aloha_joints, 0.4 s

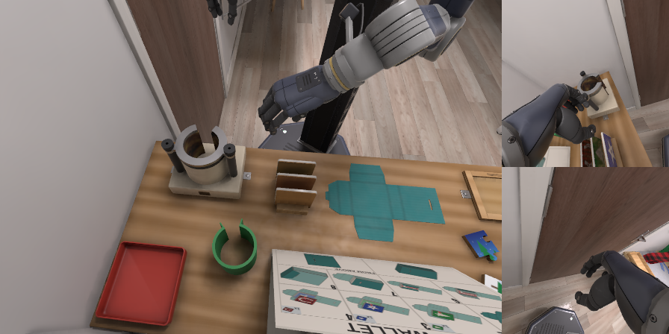R joints 72 -46 -70 127 -79 -92 75, 261 -239 277, 5 -1 -100, -18 -98 0, 37, tips 15 21 124, 24 73 125, 6 74 125, -10 40 66, -21 39 60. L joints -6 6 -1 105 31 -80 -36, 427 56 237, -1 -15 -99, -67 73 -10, 38, tips 15 -21 124, 21 -73 125, 4 -73 125, -13 -74 122, -27 -76 109. Torso joints 743. Base. Camera 746 219 640, -39 -31 -86, -60 80 -2
[-0.096, 0.108, -0.019, 1.827, 0.547, -1.403, -0.628, 0.39, 0.015, -0.021, 0.124, 0.021, -0.073, 0.125, 0.004, -0.073, 0.125, -0.013, -0.074, 0.122, -0.027, -0.076, 0.109, 1.250, -0.795, -1.228, 2.223, -1.387, -1.607, 1.306, 0.39, 0.015, 0.021, 0.124, 0.024, 0.073, 0.125, 0.006, 0.074, 0.125, -0.010, 0.040, 0.066, -0.021, 0.039, 0.060, 0.743, 0.000, 0.000, 0.000]

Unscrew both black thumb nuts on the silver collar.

[-0.101, 0.109, -0.022, 1.828, 0.542, -1.400, -0.621, 0.39, 0.014, -0.020, 0.124, 0.021, -0.073, 0.125, 0.004, -0.073, 0.125, -0.013, -0.074, 0.122, -0.027, -0.076, 0.109, 1.254, -0.792, -1.222, 2.225, -1.379, -1.604, 1.299, 0.39, 0.015, 0.021, 0.124, 0.024, 0.073, 0.125, 0.006, 0.074, 0.125, -0.010, 0.040, 0.066, -0.021, 0.039, 0.060, 0.743, 0.007, 0.067, -0.146]
